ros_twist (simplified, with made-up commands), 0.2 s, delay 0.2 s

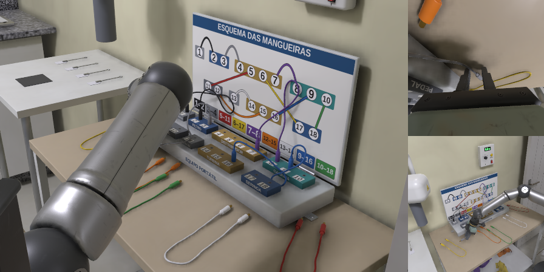R 800 29 19, 45 20 -87, -42 91 -1, 25. Base. Camera -427 -232 639, 90 5 -43, 6 -100 1

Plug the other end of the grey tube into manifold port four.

twist: {linear: {x: 0.029, y: 0.014, z: -0.006}, angular: {x: -0.05, y: 0.09, z: 0.19}}
gripper: {position: 0.000}
cmd_vel: {linear: {x: 0.000, y: 0.000}, angular: {z: 0.00}}
